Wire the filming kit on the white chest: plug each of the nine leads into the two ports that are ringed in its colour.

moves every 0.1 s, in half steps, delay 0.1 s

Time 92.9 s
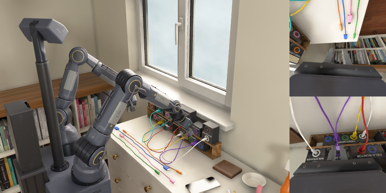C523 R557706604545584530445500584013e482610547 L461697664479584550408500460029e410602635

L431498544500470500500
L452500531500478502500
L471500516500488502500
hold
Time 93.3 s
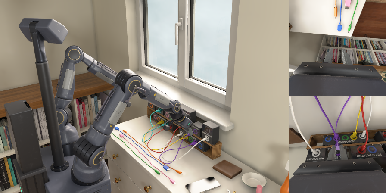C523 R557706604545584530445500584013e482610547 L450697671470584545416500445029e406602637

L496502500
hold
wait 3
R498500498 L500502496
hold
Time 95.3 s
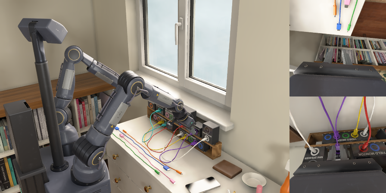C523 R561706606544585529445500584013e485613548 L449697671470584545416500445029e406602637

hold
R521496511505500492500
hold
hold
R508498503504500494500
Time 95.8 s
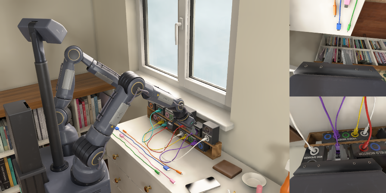C523 R561706606544585529446500584013e485613549 L449697671470584545416500445029e406602637

R498500496504500496500 L502502500500498500500
R496502496
hold
hold
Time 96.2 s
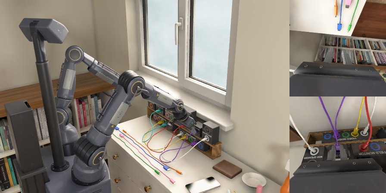C523 R561706606546584530446500584013e485612548 L450697671469584545417500444029e406602637

hold
R496500496
R496502494
hold
R494502494498500500500
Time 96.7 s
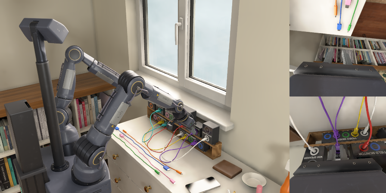C523 R561706606546583530446500584013e484612548 L450697671470584545417500444029e405602637

hold
hold
R498500498500500500500
hold
hold
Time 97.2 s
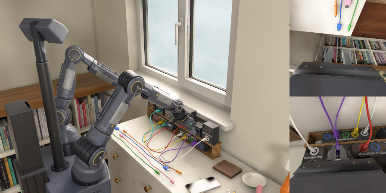C523 R561706606546583530446500584013e484612548 L450697671470584545417500444029e405602637

hold
R498500498
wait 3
R498500498500500500510
R498502498500500500507
hold
hold
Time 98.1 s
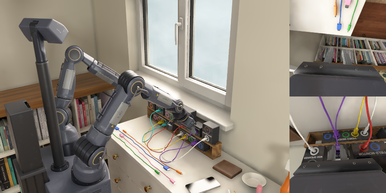C523 R561706606546583530445500584022e484612548 L450697671470584545417500444029e406602637

R498500500
R492490495 L498512498
R479472485498502502509 L498526498
R468466474498510502500 L498546500
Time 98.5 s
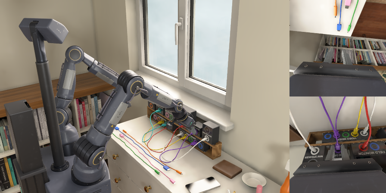C523 R559703605546584529446500584020e482610547 L450700671469584545417500444029e407602637

R464470470500522500500 L498566500
R466482466500532500500 L498578500
R470488466500538500500 L498578500
R470492466500540500500 L498568498
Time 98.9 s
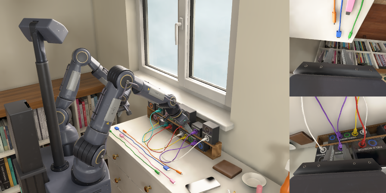C523 R553698598551584519465500594029e471605549 L450714671469584545417499444029e417607639

R468492466500540498500 L500548498500500498500
R468494466500538500500 L500526498
R468496466500538500500
R470500466498540500500
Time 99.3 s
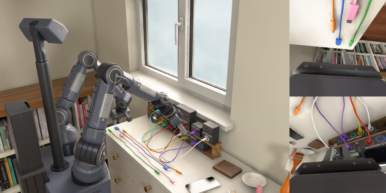C523 R546696591554584505492499600029e460603555 L450721671470584545417500444029e422609639

R470504464498540500500
R470506464500538500500
R470508464500538500500
R470510466500538500500
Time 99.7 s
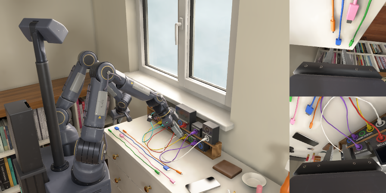C523 R540697584553584489521500598029e452603562 L450721671470584545417500444029e422609639

R470510464500538500500
R468510464500538500500
R468510464500538500500
R468510464500538500500
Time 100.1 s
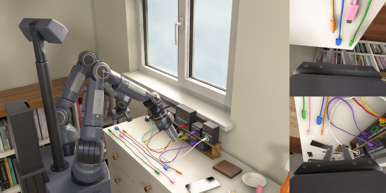C523 R534699577548584475547500588029e446605567 L450721671470584545417500444029e422609639

R470510464498538500500
R468510464498540500500
R468510466500540500500
R468516466500538500500
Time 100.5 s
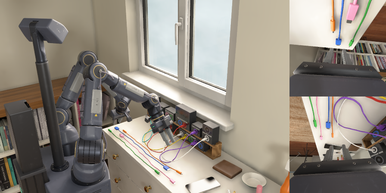C523 R527701569539584461571500571029e443608572 L450721671470584545417500444029e422609639

R468526466500536500500
R472552472500530500500
R483582483500518500500
R494588492500508502500
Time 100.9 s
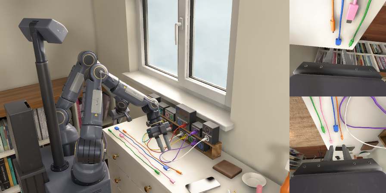C523 R522711564530584454584500555029e445613580 L450721671470584545417500444029e422609639

R498570496
R498540498
hold
R498504498
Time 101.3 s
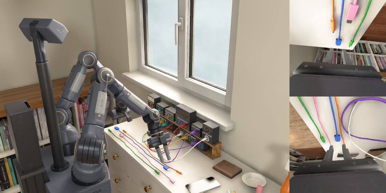C523 R522721564529584454585501553029e448618584 L450721671470584545417500444029e422609639

hold
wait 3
R502502500
hold
R500502500
